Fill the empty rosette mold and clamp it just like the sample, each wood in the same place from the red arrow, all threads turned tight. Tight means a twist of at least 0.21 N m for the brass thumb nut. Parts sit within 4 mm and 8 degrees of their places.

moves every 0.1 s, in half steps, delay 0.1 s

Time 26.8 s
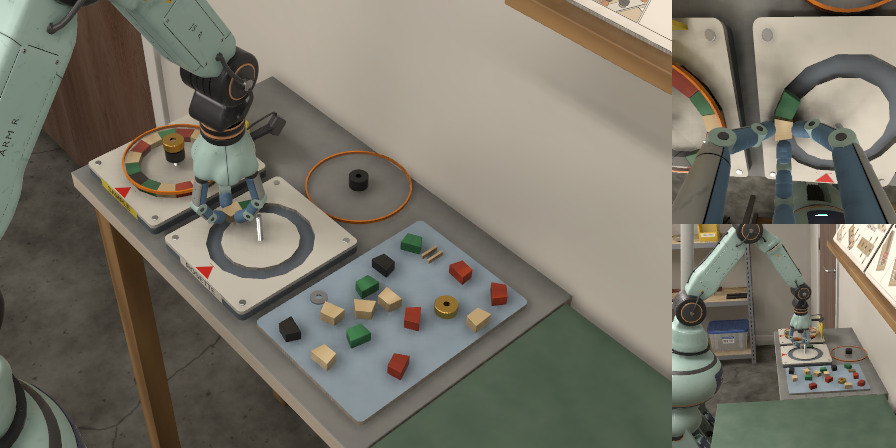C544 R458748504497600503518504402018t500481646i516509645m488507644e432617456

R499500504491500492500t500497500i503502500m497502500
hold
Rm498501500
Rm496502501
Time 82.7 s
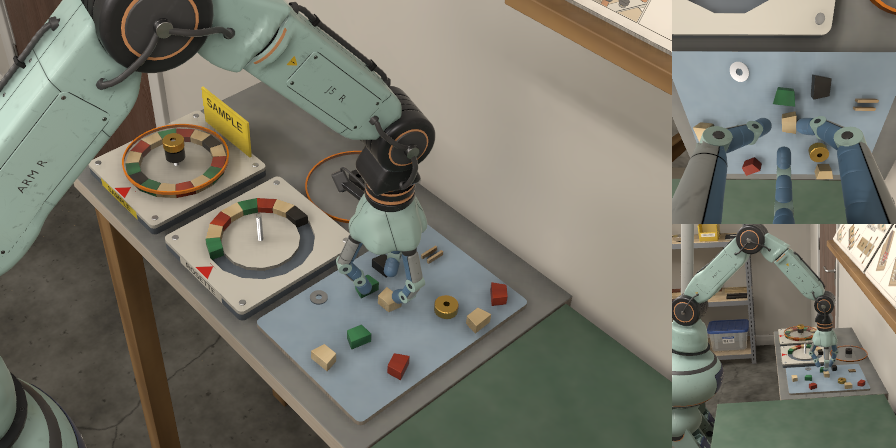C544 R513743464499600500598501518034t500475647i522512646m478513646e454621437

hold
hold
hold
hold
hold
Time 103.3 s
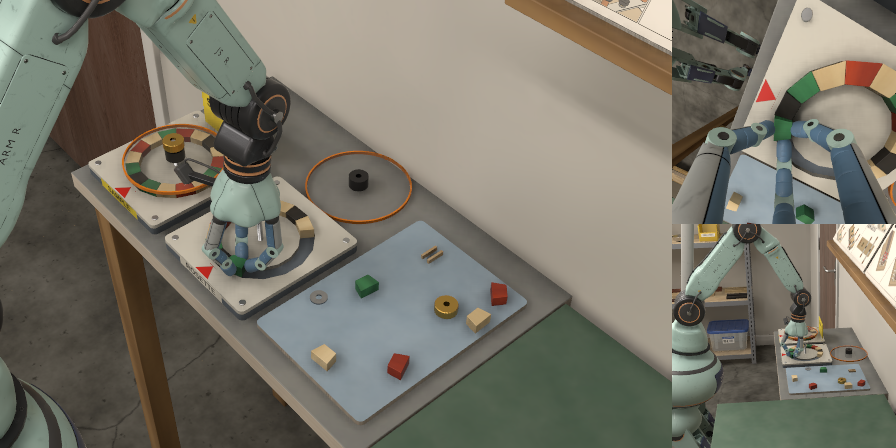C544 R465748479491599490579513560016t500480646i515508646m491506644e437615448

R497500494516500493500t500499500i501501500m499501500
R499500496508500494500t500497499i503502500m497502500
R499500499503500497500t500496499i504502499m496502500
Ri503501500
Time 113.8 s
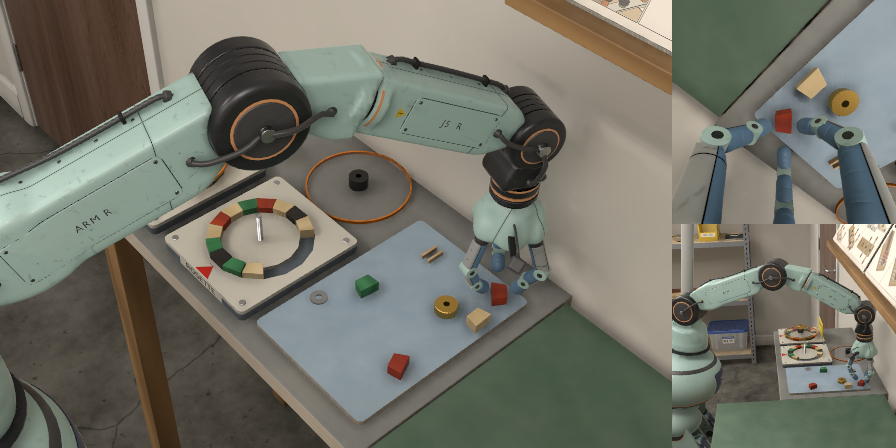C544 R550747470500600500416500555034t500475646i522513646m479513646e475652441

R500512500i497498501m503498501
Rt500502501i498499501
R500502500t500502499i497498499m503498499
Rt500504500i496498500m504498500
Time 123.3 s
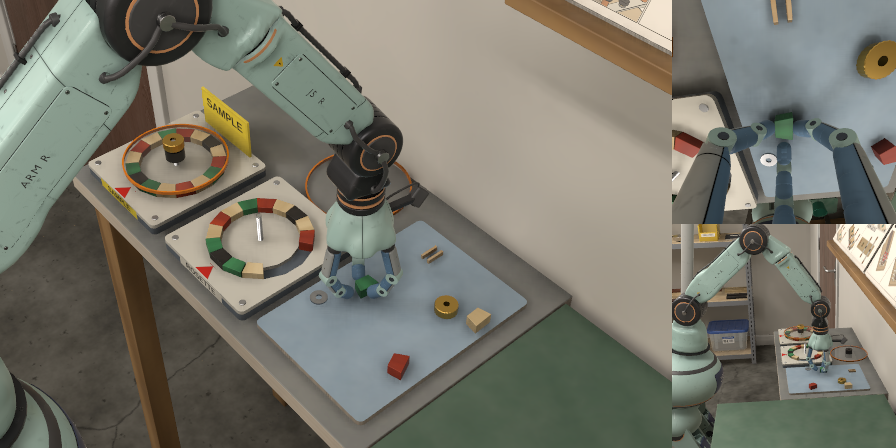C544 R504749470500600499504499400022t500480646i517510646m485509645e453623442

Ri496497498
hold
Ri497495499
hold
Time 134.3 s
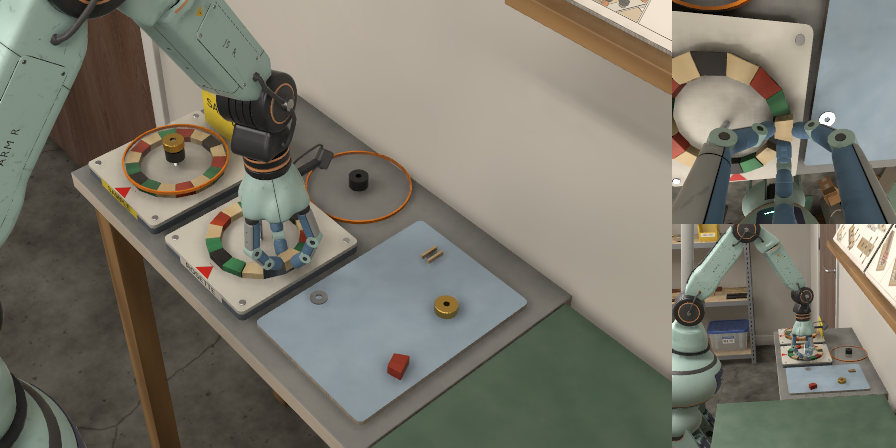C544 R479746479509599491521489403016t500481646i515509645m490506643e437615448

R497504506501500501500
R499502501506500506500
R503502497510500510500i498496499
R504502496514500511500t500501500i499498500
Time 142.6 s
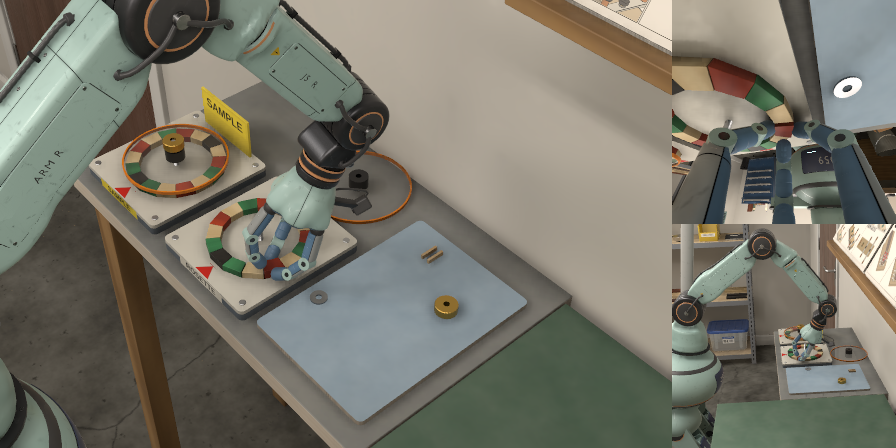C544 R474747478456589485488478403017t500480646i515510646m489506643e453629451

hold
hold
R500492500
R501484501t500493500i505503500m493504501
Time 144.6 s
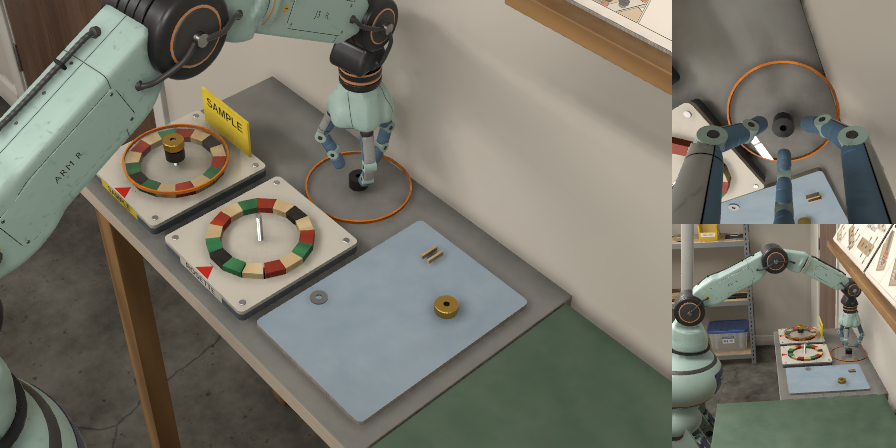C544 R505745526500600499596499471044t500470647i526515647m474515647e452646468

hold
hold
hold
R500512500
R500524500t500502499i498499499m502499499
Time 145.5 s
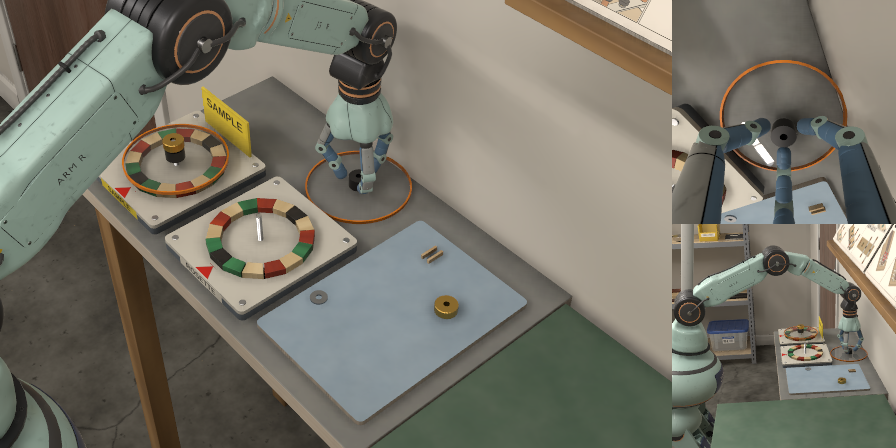C544 R505750526500600499596499471035t500474646i522513646m478513646e453648469

Rt500503499i496497498m504497498
Rt500503501i497498501m503499501
Rt500504501m503498501
Rt500503501i498499501m502499501
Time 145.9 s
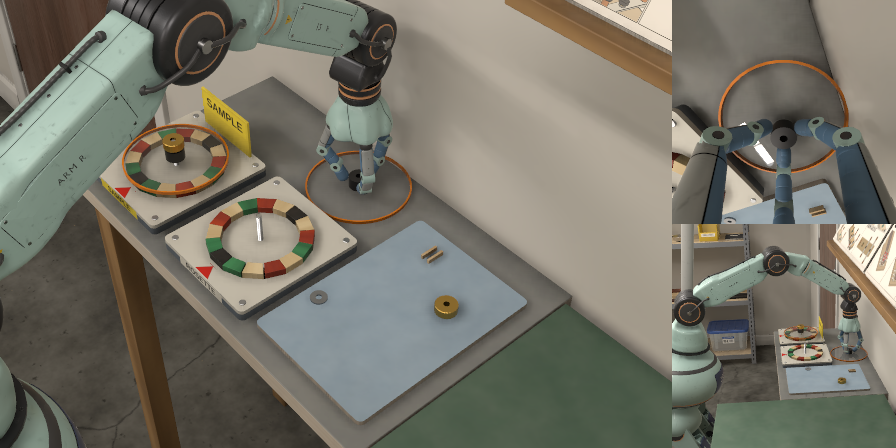C544 R505750526500600499596499471029t500477646i519511646m481511646e453648469

Rt500502499i497498499m503498499
Rt500506498i492496497m507496497
Rt500506497i491495496m508495496
Rt500507497i491495496m509495496
Rt500507497i491495496
Rm509495496
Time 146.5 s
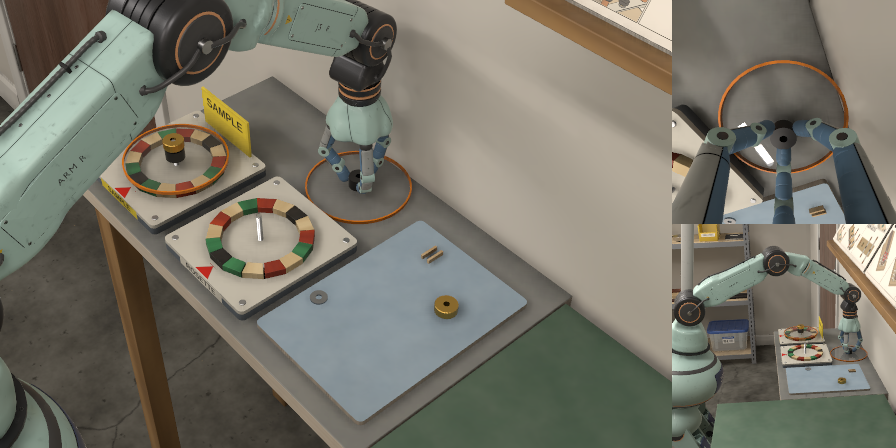C544 R505750526500600499596499471024t500480646i517510646m483510646e453648469

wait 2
R500488500
R500474500
R499456499
R494440494
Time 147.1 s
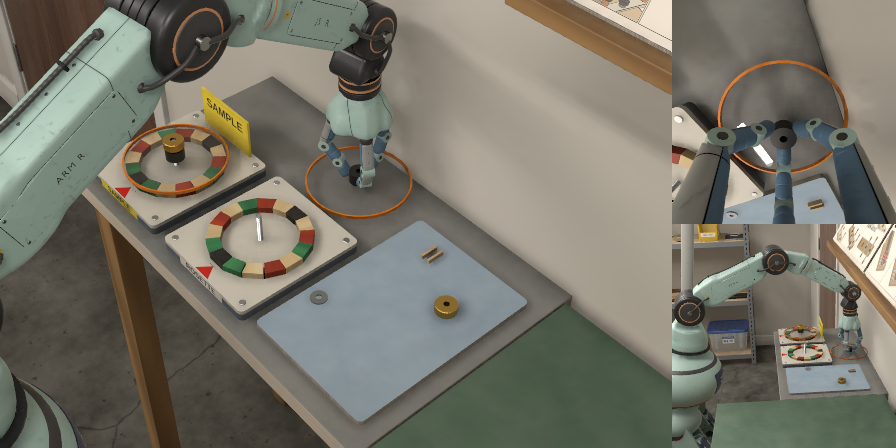C544 R505747526500600499596499471024t500480646i517510646m483510646e453647468

R477432478t500508497i489494495m511494495
R454430458t500509496i488493494m512493494
R433436440m513493494
R420450427i488493494
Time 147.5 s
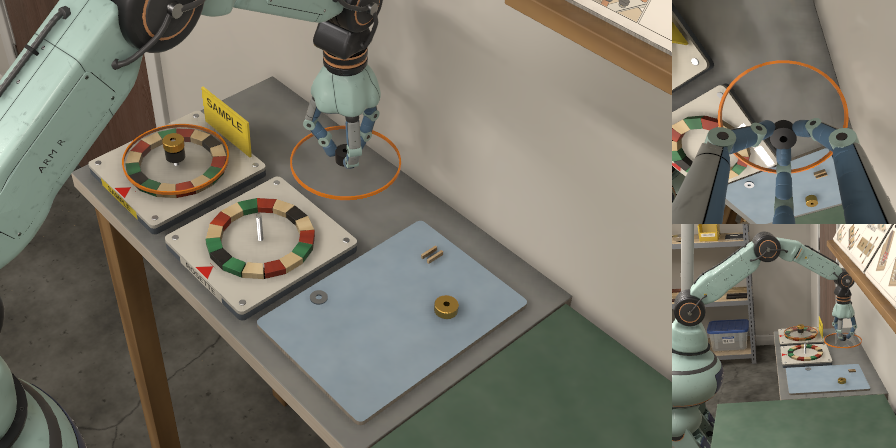C544 R498732520501600500596499471024t500480646i517510646m483510646e448634463

R415478421t500509496
R413504420
R416518423
R426522433
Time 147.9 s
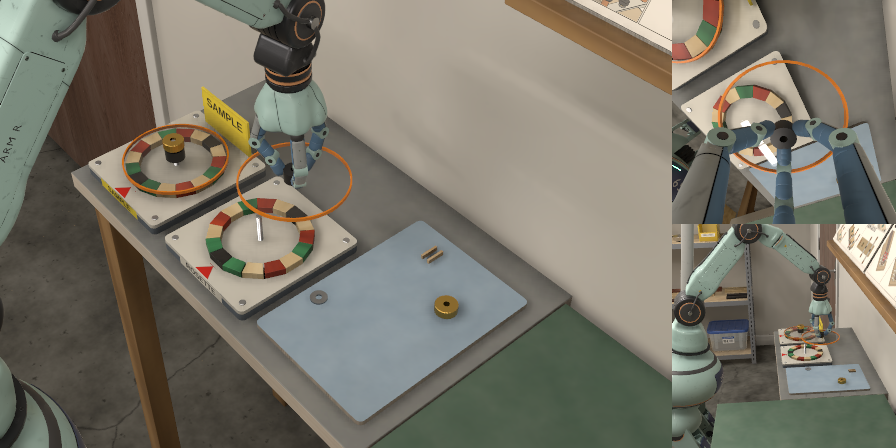C544 R480729503501600500596499471024t500480646i517510646m483510646e436616451

R449520452
R472514475
R490508490
R497502497
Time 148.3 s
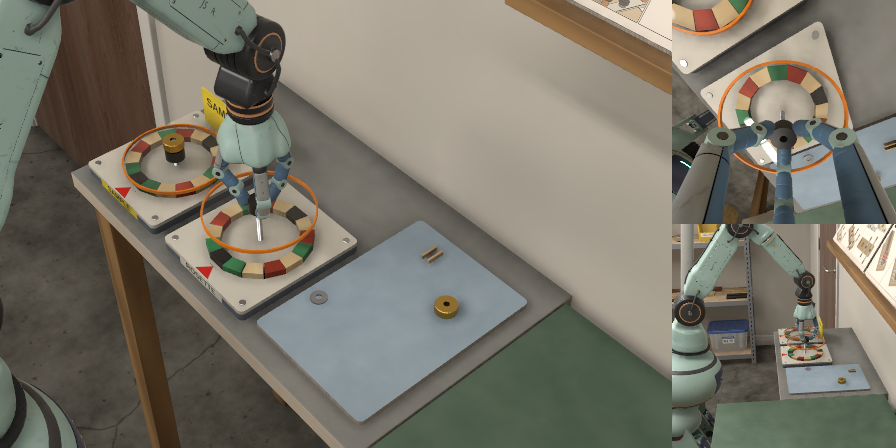C544 R470733494501600499596499471024t500480646i517510646m483510646e431610446

hold
hold
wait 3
R500502500
R500506500
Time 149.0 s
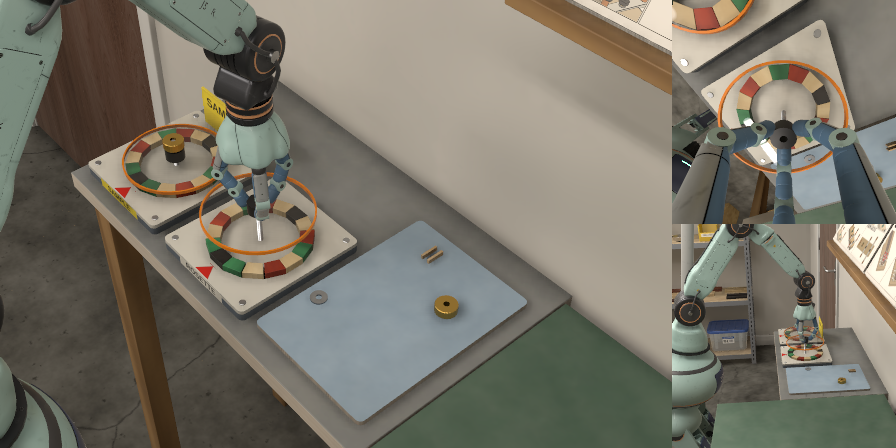C544 R470733494500600499596499471024t500480646i517510646m483510646e431610446

R500506500i487493493m512492493
R500506500
R500508500
R500508500
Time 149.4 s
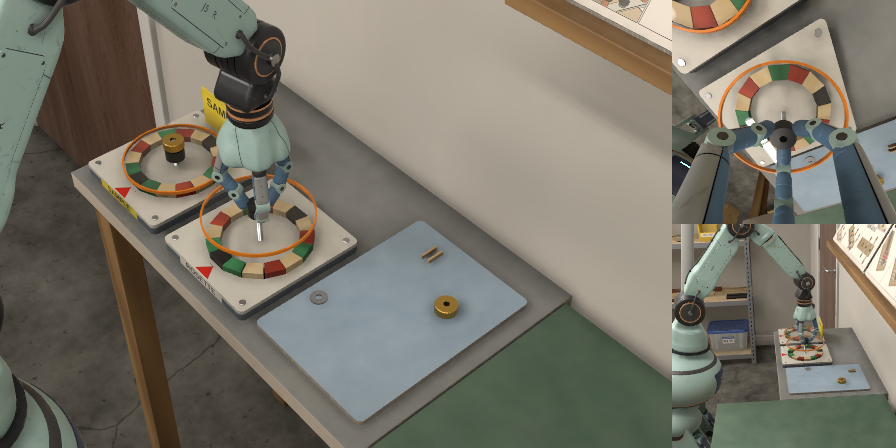C544 R470735494500600499596499471023t500480646i517509646m483509646e431611446

hold
hold
hold
R500510500
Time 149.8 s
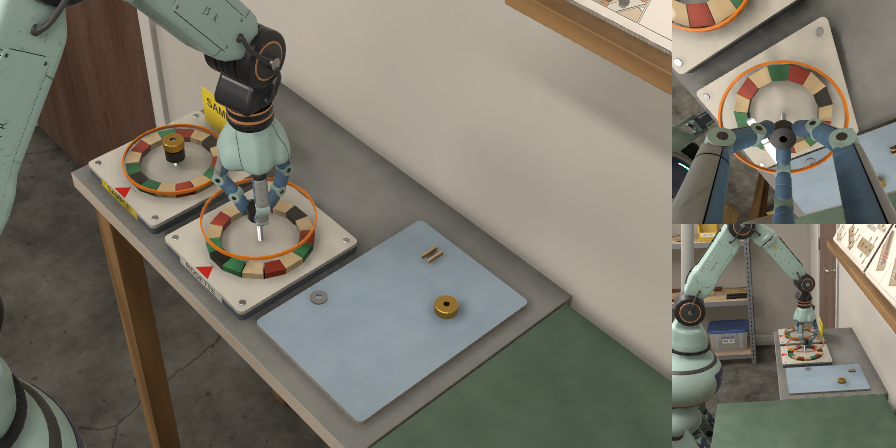C544 R470736494500600499596499471023t500480646i517509646m483509646e432611447

R500522500
R500528500
R500528500
R500522500
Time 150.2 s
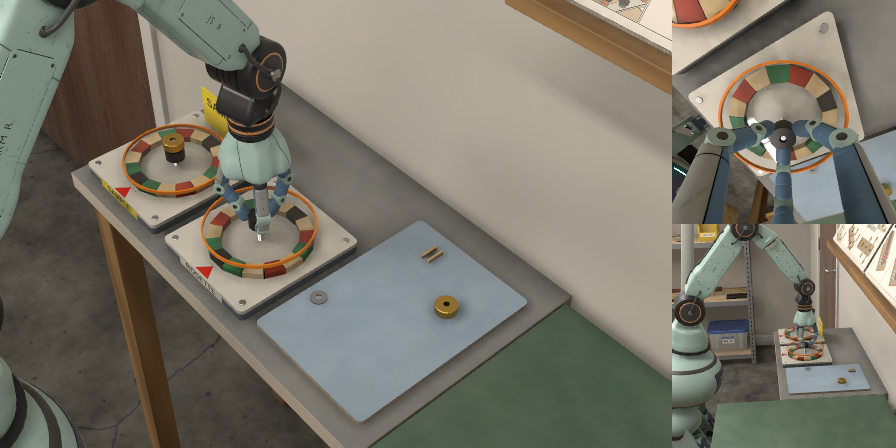C544 R470741494500600499596499471023t500480646i517509646m483509646e433613449

R500516500t500507498i491495496m509495496
R500508500t500502499i497498499m503498499
Rt500499500i501501500m499501500
R500502500t500497500i503502500m497502500
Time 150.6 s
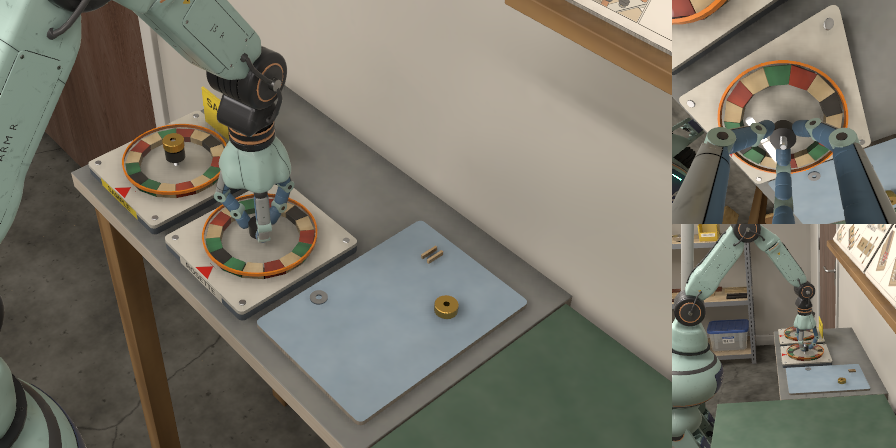C544 R470744494500600499596499471025t500479646i517510646m482510646e435615450

Rt500495500i504502500m496502500
Rt500493500i507504500m493504500
Ri505503500m495503500
hold
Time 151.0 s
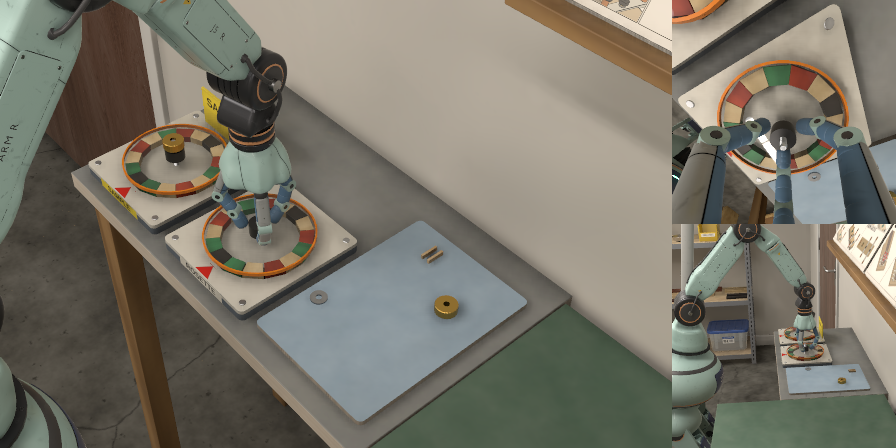C544 R470744494500600499596499471037t500473646i523513646m477513646e435615451

R500496500t500496500i504503500m496503500
R500484500
R500470500t500495500i505503500m495503500
R500460500
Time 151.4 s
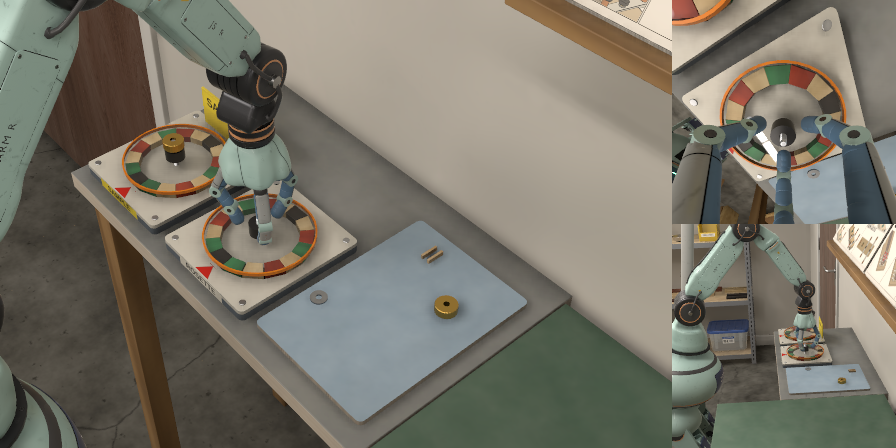C544 R470742494500600499596499471047t500468646i527516646m473515646e434614450

R500456500
R500470500
hold
hold
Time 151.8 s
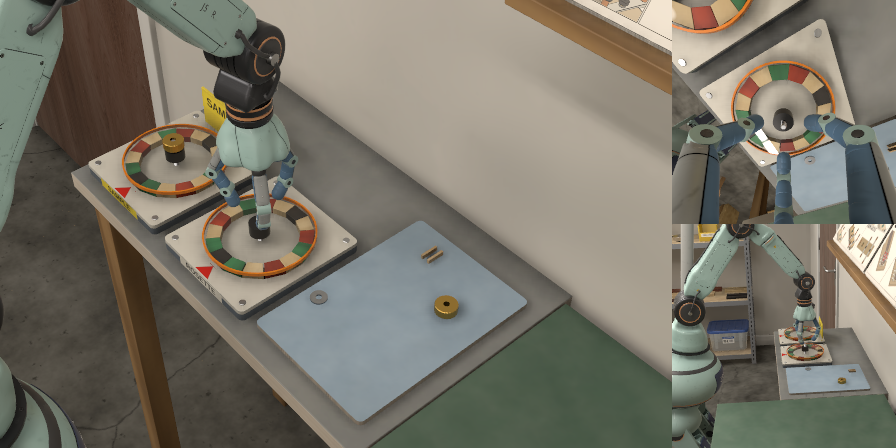C544 R470734494501600499596499471053t500465646i530517646m470517646e431611446

hold
Ri501500501m500501501
Rt500493502i506504502m494504502
Rt500479504i519511504m481511504
Rt500465503i532518502m468518502
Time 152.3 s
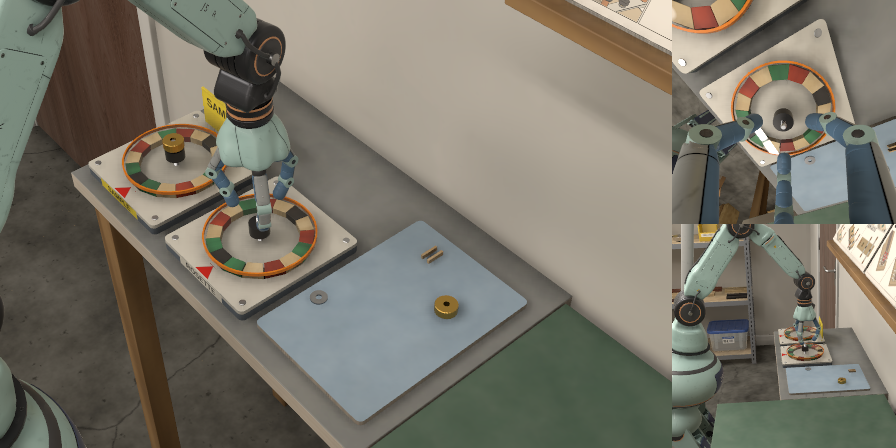C544 R470734494500600499596499471061t500462648i533519648m467519648e431611446

Rt500462498i534519498m466519498
Ri524514496m476514496
Rt500486497
hold
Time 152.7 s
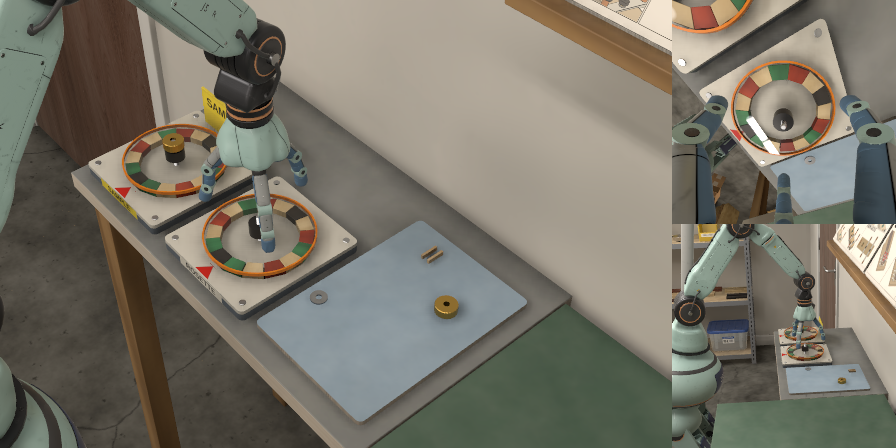C544 R470734494500600499596499471142t500421647i569539648m431540648e431611446

hold
hold
R504498496500498500500t500506500i495497500m505497500
R510496490500494500500t500512500i490494500m510494500
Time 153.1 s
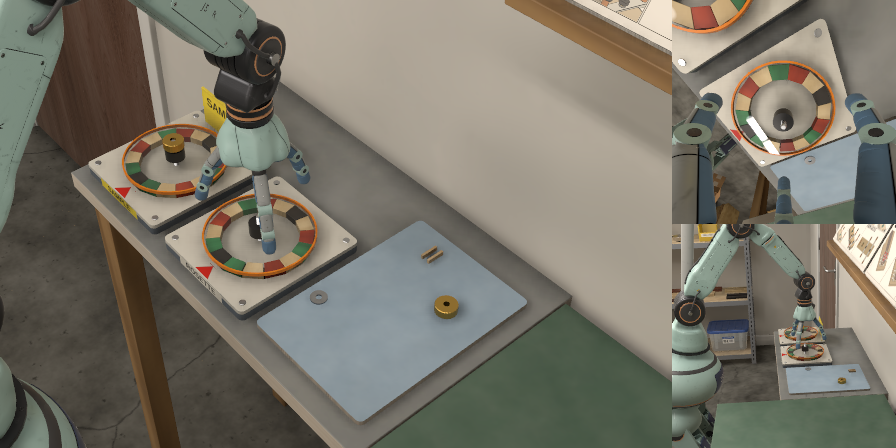C544 R470734494500600499596499471142t500418647i571541647m429541647e431611446

R517494480500490500500i490494500m510494500
R521494473500486500500t500509499i491495499m509495499
R527494464500482500500t500506499i491495499m509495499
R531496463500480500500t500506500i490494500m510495500
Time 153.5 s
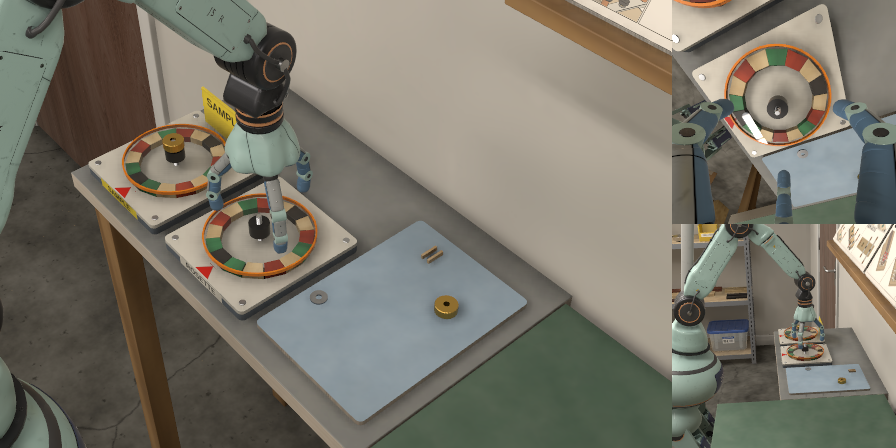C544 R474733489500600499598500479119t500431647i558533647m442534647e432610444

R534498460500480500500t500506500i489494500m510494500
R532502459500480500500t500507500i489494500m511494500
R532508459500480500500t500508500i490494500m510494500
R532516459500480500500t500508500i490494498m510494499
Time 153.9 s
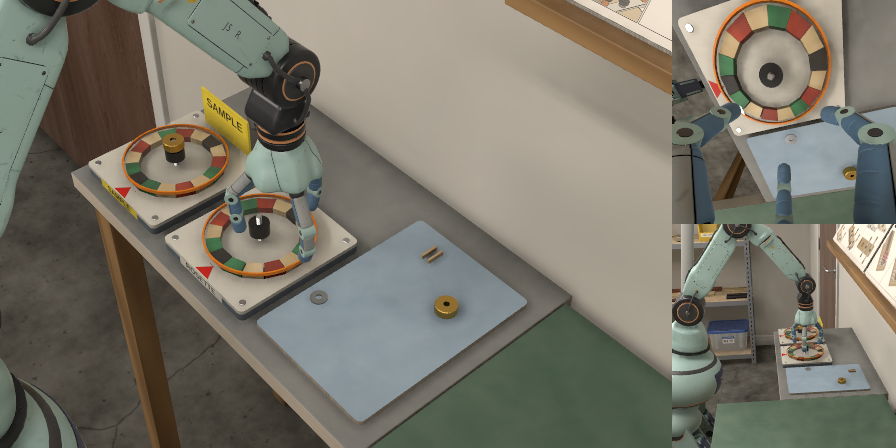C544 R481733480500600500600500495095t500440647i545526646m454527647e434609440

R532528462500480500500t500508500i490494494m510494495
R531536463500482500500t500509500i490494491m510494491
R527540467499484499500t500509500i489493488m512493487
R521540473499486499500t500511496i490494492m510494491
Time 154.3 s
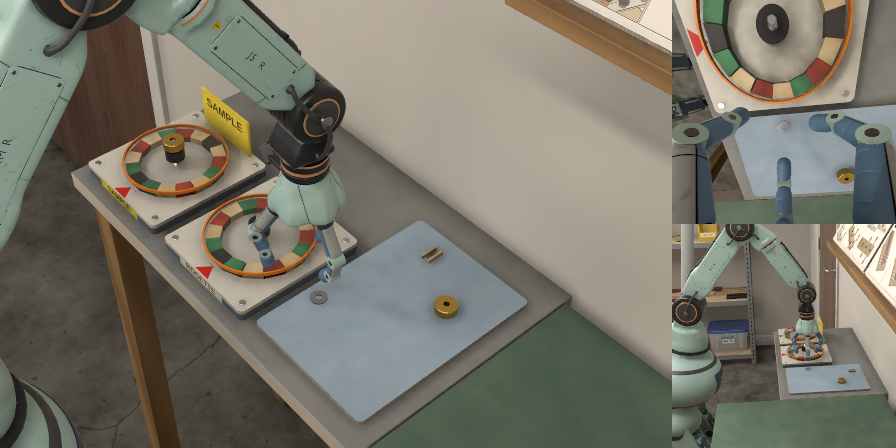C544 R488740471500600500600500509067t500450647i532519639m467519640e440612439

R514538483500490500500t500512491i491495495m509495495
R507534490t500512488i497499498m503498498
R503528497t500512490i497498499m503498499
R500518500t500510494i498499500
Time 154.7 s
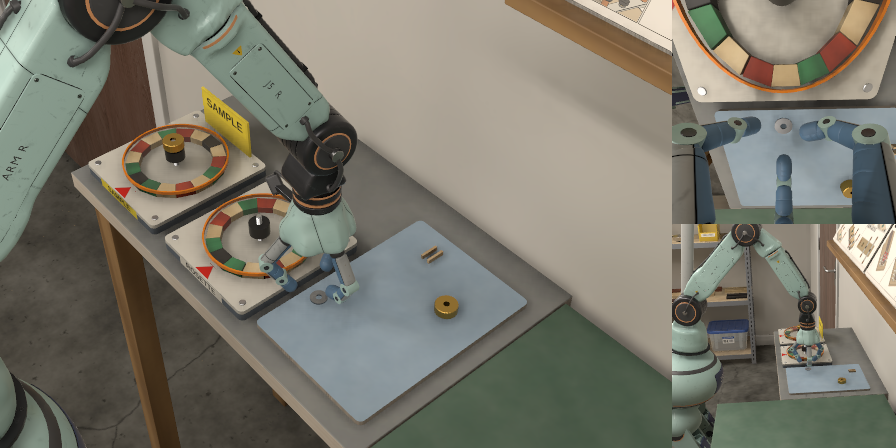C544 R490748468499600500599501515043t500465637i523514633m476514633e446616440

R500508500t500507497m502499500
Rt500497503i498499499m502499499
Rt500496503i495497498m505497498
Rt500499499i500500501m500500501
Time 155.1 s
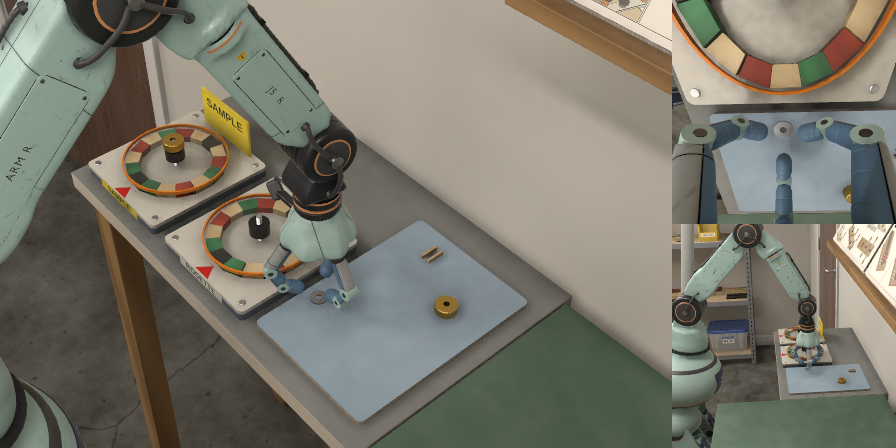C544 R490749468500600500599500515036t500471634i521512632m479512632e447617441

Rt500504497i501501501m499501501
Rt500505498
hold
Rt500502500
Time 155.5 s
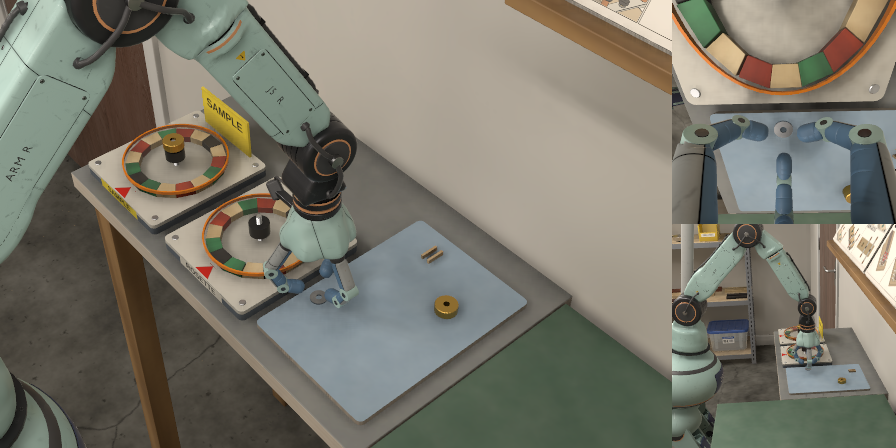C544 R490749468500600500599500515035t500473633i521512633m479513633e447617441

hold
hold
R500512500
R500522500
R500524500
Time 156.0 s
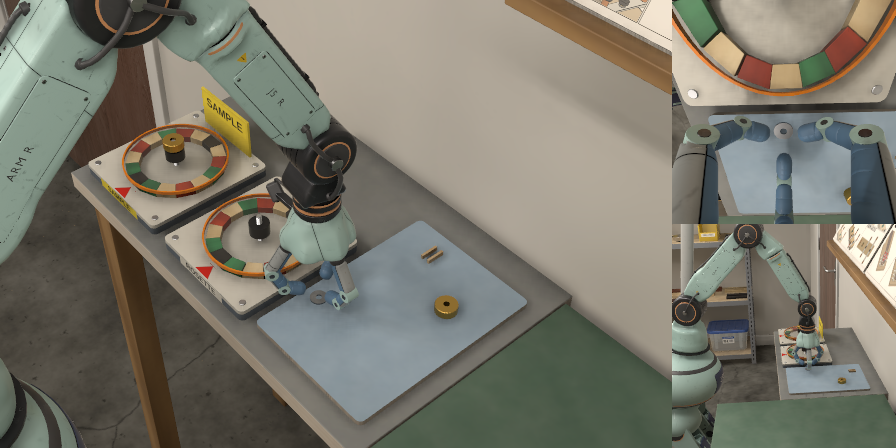C544 R490751468500600500599500515034t500475633i521513633m478513633e447618441

R499518501
R497512500
R500508500
hold
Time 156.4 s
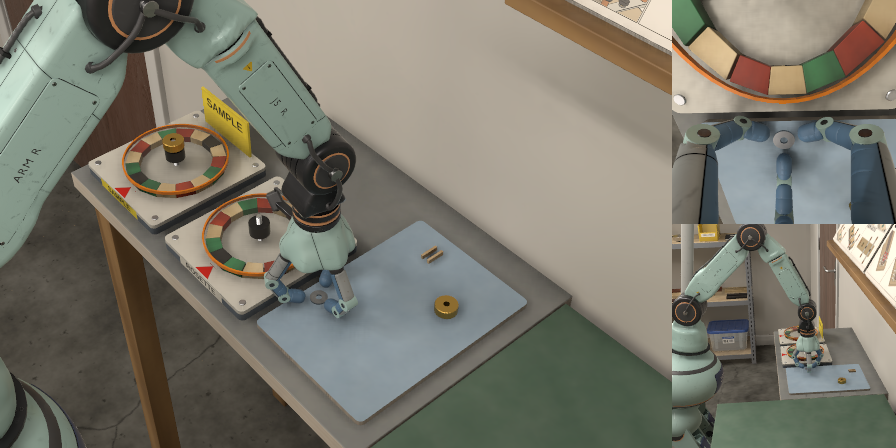C544 R490754468500600500599500515034t500475633i521513633m478513633e449620442

hold
Rt500505500i496498500m504498500
hold
Ri496498500m504498500
Rt500503500i496498500m504498500
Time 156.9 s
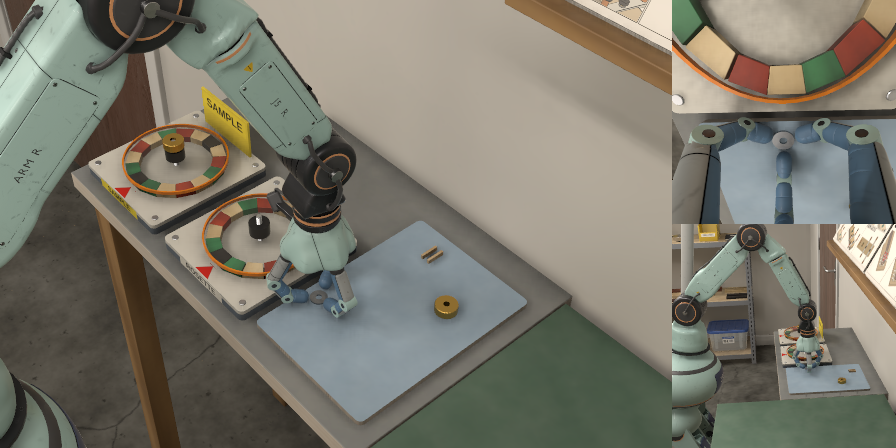C544 R490754468500600500599500515026t500479632i518511632m481511632e449620443

Rt500503500i496498500m504498500
Rt500503500i496498500m504498500
Rt500503500i496498500m504498500
Rt500504500i496498500m504497500
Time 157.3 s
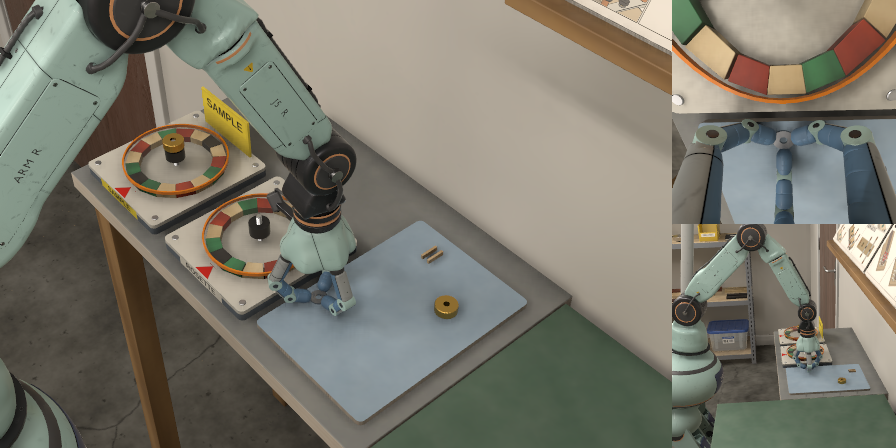C544 R490755468500600500599500515018t500482632i514509632m486509632e449620443

Rt500500499i499499499m501499499
Rt500502498i496497497m504498497
hold
hold
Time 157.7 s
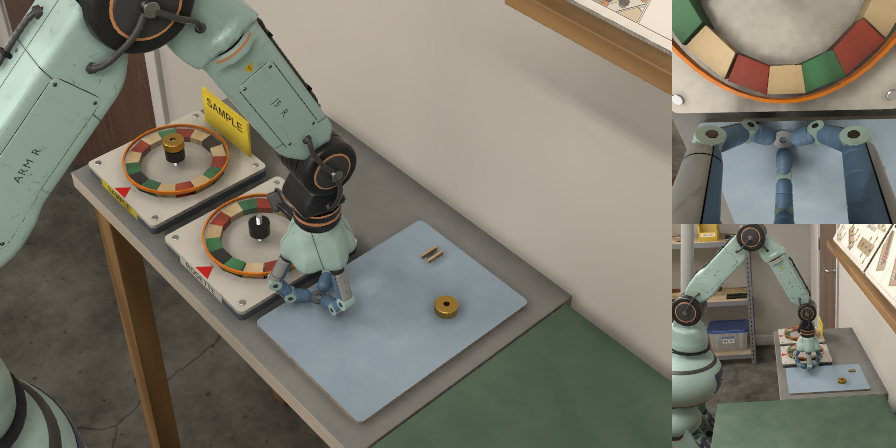C544 R490754468500600500599500515018t500482632i514508632m486508632e449620442

R499496499m503498498
R500488500
R500480500
R500472500
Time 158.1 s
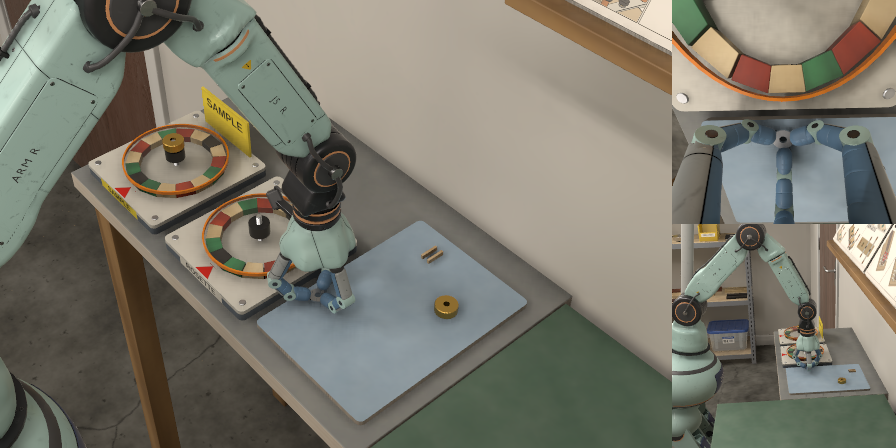C544 R490753468500600500599500515018t500482632i514508632m486508632e449619442

R499460501500496500500
R496446507500490500500
R485440518500468500500
R473440533500444500500
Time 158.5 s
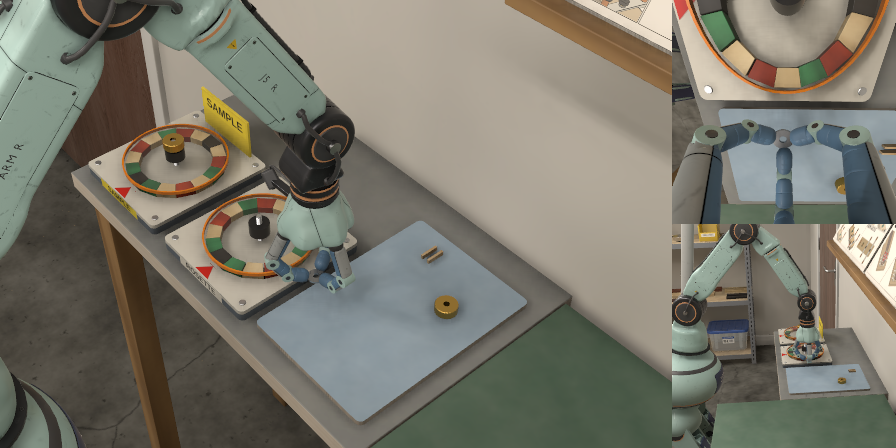C544 R489743469500600500598500521018t500482632i514508632m486508632e444615439

R462450547500422500500
R455466557500408500500
R454490561500402500500
R452510560500400500500
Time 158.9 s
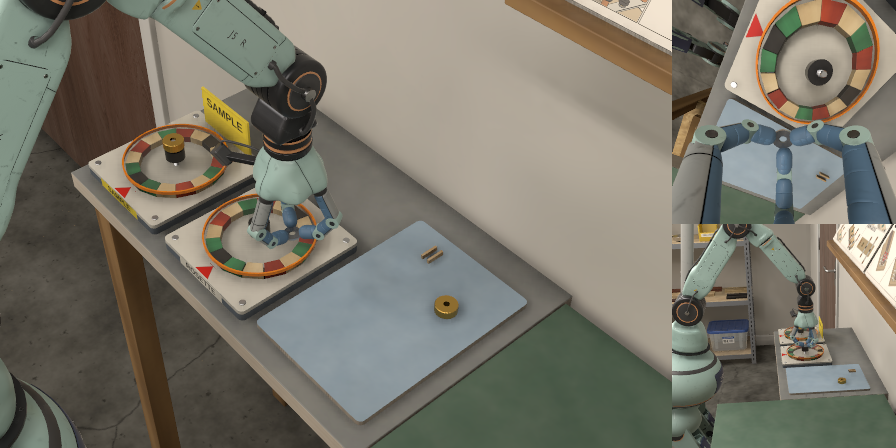C544 R481734480501600500567500574018t500482632i514508632m486508632e435609439

R454522555499404501500
R458524551500412500500
R471520538500436500500
R482512524500460500500
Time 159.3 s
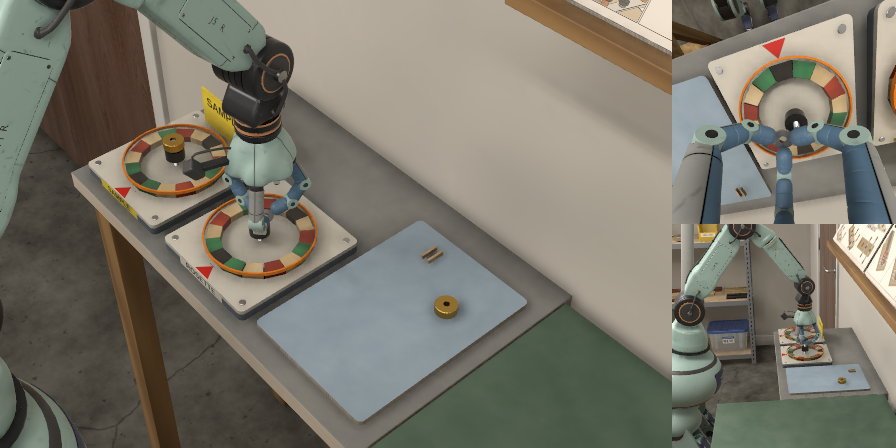C544 R471738491501600500506500600018t500482632i514508632m486508632e433611446

R492506511501480501500
R497502503
hold
hold
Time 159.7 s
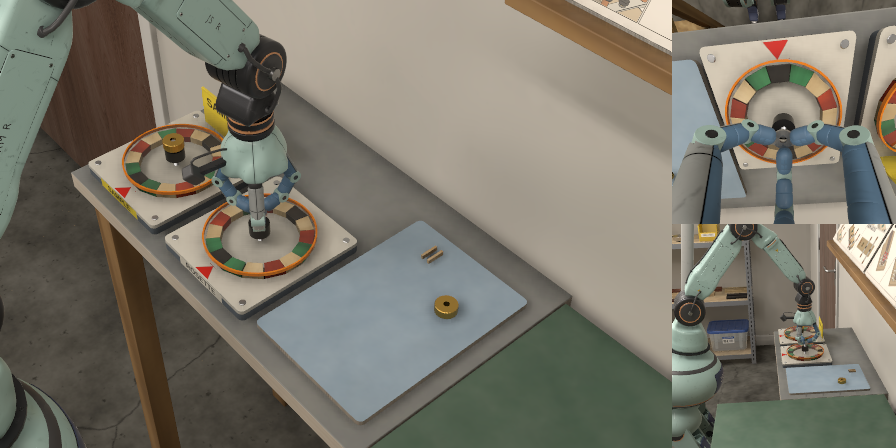C544 R470739494500600500492500600018t500482632i514508632m486508632e433613448

hold
hold
Rt500503498m502497498
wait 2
R499504501
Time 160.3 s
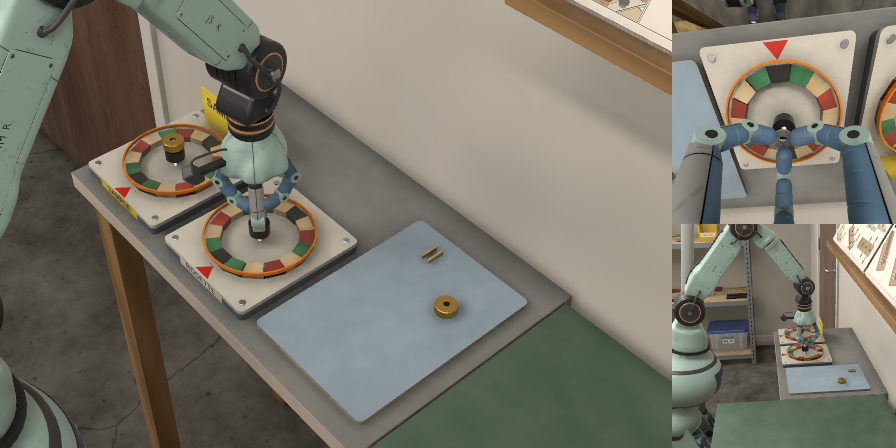C544 R470739494500600500493500600018t500482632i514508632m486508632e433613448

R500506503
R501506501
R500506500
R500508500
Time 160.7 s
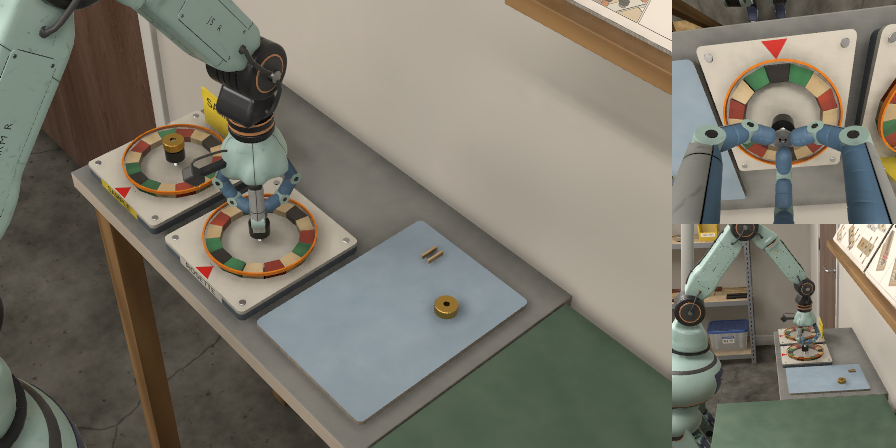C544 R470740494500600500493500600018t500482632i513508632m486508632e434613449

R500510500
hold
hold
hold
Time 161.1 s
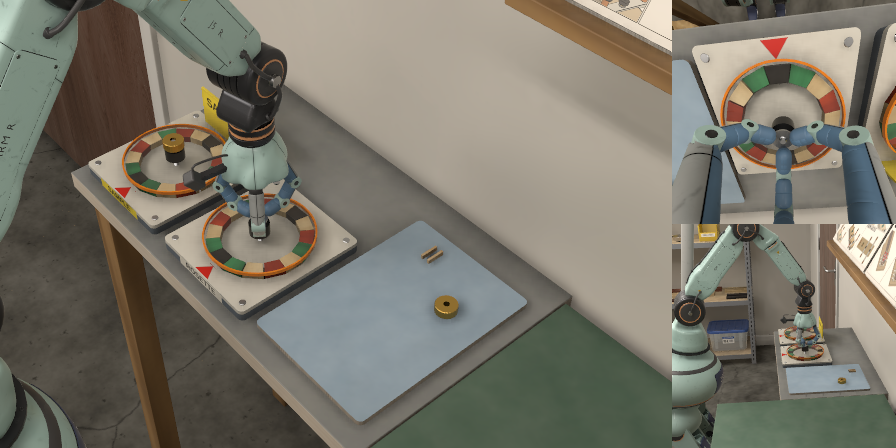C544 R470742494500600500493500600018t500482632i513508632m486508632e434614450

R500506500i498497498
R500510500
R500508500
R500504500i498498498m502499499
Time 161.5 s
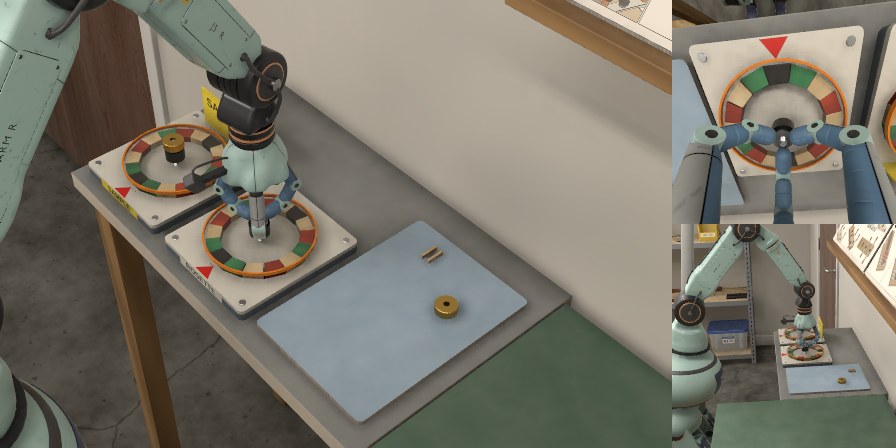C544 R470743494500600500493500600018t500482632i514507632m486507632e435614450

Rt500501500i499500500m501499500
Rt500499500i501501500m499501500
Rt500496500i503502500m497502500
Rt500494500i505503500m495503500
